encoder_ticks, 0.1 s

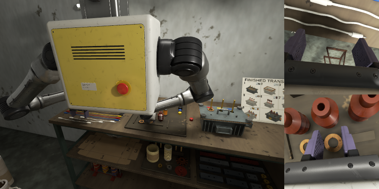R joints 53 22 -113 114 3 -94 -63, 370 -60 47, 68 -8 -73, -12 -99 0, 37. L joints -18 53 -3 114 49 -86 21, 311 441 61, 0 0 -100, 0 -100 0, 94. Torso joints 464. Base. Camera -451 -207 573, 90 22 -38, 22 -97 -4
2654,2301,758,3350,2079,978,1327,37,1845,2656,2018,3351,2603,1073,2287,94,464,0,0,2048

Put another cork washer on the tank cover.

2684,2329,776,3421,2105,942,1310,34,1845,2656,2018,3351,2603,1073,2288,94,464,0,0,2048
